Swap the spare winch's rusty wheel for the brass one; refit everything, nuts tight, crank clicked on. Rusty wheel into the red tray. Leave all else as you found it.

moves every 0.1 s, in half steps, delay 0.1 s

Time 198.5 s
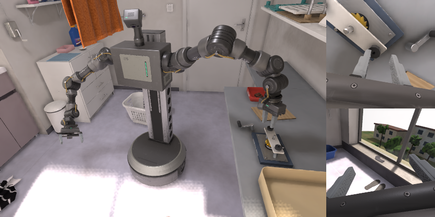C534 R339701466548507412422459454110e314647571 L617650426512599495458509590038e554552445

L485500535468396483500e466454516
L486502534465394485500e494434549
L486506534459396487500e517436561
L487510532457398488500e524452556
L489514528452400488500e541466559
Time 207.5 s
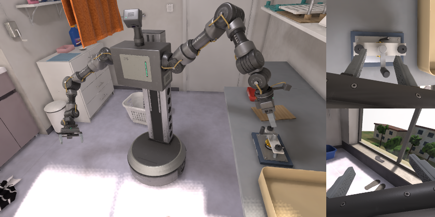C534 R339701466548507412422459454110e314647570 L612632411539588474457493410055e570535474

L451446560479550463500e557496654
L446466566482546463500e566524643
L448484563482538465500e565544615
L458496548487530473500e554548581
L473504529492520482500e539540546
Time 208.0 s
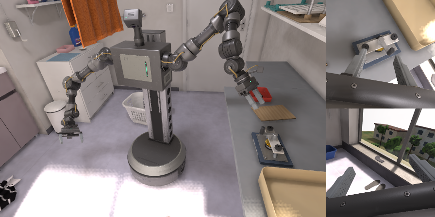C534 R339701466548507412422459454110e314647570 L600622426547569444425497434055e583534509

L486504513e519522519
L496502503499502497500e507506504
hold
L500500500
hold
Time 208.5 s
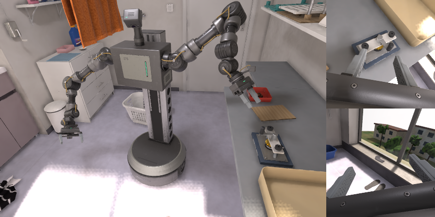C534 R339701466548507412422459454110e314647570 L598623429547564440421500439055e588539515

hold
hold
hold
hold
hold
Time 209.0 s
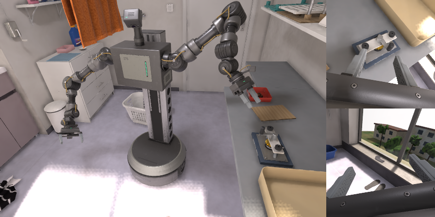C534 R339701466548507412422459454110e314647570 L598623429547565440421500439055e588539515

hold
hold
hold
hold
hold
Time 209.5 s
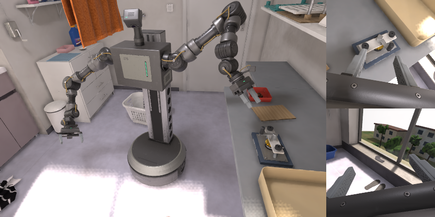C534 R339701466548507412422459454110e314647570 L598623429547565440421500438055e588539515

done
